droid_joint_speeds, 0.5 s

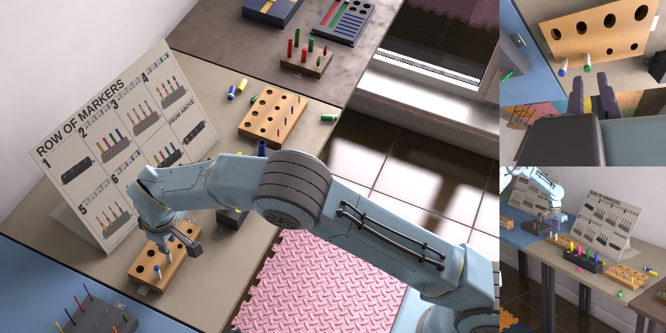R joints -16 53 -15 81 2 56 -20, 665 80 106, 1 1 -100, 1 -100 -1, 20. Torso joints 518. Base. Camera 220 579 1207, 27 -55 -79, -89 -45 0

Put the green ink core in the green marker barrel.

[0.00, 0.02, 0.01, 0.00, 0.01, -0.03, 0.01, 0.72, 0.000, 0.000, 0.000, 0.000]
